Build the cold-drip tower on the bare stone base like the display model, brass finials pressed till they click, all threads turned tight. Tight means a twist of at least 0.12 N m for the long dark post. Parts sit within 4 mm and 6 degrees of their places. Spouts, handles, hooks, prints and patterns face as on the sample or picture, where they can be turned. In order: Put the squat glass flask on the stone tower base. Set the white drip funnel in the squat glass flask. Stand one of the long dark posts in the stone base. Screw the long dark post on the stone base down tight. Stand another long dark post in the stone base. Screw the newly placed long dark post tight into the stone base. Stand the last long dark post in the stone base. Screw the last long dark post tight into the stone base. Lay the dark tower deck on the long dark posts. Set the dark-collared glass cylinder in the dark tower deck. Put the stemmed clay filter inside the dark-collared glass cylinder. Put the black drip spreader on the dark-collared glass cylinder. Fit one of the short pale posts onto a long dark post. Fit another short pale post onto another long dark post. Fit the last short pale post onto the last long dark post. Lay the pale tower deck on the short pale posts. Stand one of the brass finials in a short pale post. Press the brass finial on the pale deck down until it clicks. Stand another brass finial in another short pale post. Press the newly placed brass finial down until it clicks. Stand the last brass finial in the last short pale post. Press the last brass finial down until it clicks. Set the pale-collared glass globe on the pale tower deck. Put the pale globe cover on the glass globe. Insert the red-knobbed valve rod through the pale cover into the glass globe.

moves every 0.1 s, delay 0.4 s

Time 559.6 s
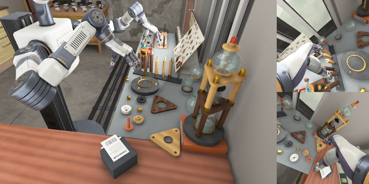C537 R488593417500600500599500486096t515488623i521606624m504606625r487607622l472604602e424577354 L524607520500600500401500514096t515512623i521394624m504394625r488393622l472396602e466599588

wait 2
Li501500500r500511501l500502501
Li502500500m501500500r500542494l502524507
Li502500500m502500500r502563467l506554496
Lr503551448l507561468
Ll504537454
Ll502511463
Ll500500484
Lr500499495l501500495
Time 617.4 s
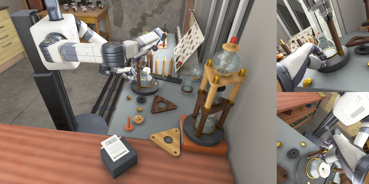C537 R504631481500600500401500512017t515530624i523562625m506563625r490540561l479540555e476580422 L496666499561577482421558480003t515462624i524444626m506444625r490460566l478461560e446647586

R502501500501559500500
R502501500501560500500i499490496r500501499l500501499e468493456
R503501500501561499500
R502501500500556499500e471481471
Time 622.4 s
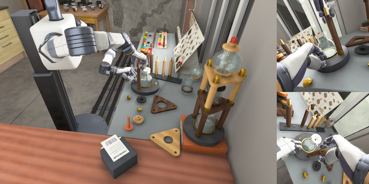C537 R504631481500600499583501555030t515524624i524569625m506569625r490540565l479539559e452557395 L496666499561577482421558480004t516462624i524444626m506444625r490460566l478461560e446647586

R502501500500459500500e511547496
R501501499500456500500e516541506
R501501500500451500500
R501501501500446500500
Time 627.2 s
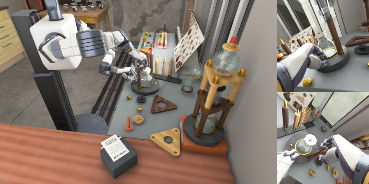C537 R505631481501600500599499486017t515530624i523561625m506562626r490543556l478542551e462559405 L496666499561577482421558480003t517461624i524444626m506444625r490460566l478461560e446647586

R501500499500527501500 Lt492518502
R501500499500527500500e509493526
R500501499500527500500 L500506502
R500500499499528500500t502523492i498492497e507495524
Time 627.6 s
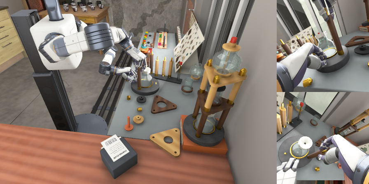C537 R505631481501600500589499454017t514529624i524560625m506562626r490543556l478542551e467557415 L496666499561577482421558480003t517461625i524444626m506444625r490460566l478461560e446647586

R500500499500528501500
R500500499500528501500
R500501499500527501500e506502517
R500501499500528501500e503493521 Lt491517502
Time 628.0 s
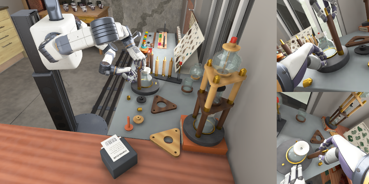C537 R506631481501600500565499424017t513529624i524559625m506563626r490543556l478542551e471556425 L496666499561577482421558480004t517462624i524444626m506444625r490460566l478461560e446647586

R499500499500526500500t506523492
R499500499500519500500
R499500499500510501500t508523492 Lt491516502
R500500499500506501500
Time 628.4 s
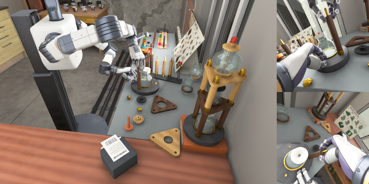C537 R506631481501600500532500405016t510529624i524559625m506563626r490543556l478542551e473555432 L496666499561577482421558480004t517463624i524444626m506444625r490460566l478461560e446647586

R499500499500505501500t510523492m499487494e500498502
R499500499500504500500
R499500499500504501500
Rt512523492 Lt491515503
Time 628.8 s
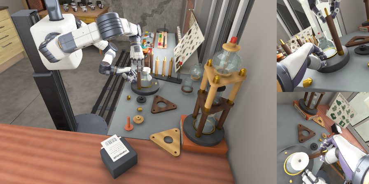C537 R506631481501600499514499401016t509530624i524558625m506563626r490543556l478542551e474555435 L496666499561577482421558480004t516463624i524444626m506444625r490460566l478461560e446647586

R500500500500499500500
Lt491515502
hold
Rt512524492
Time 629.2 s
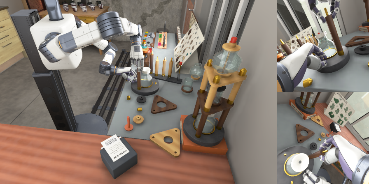C537 R506631481500600499509499400016t510530624i524558625m506563626r490543556l478542551e474555436 L496666499561577482421558480004t516462624i524444626m506444625r490460566l478461560e445646586

L500506502
Rt507513496i499496498m500493497
Rt500501500i500499500m500499500 Lt492515502
Rt499498500i500502500m500502500
Rt499497500i500504500m500504500
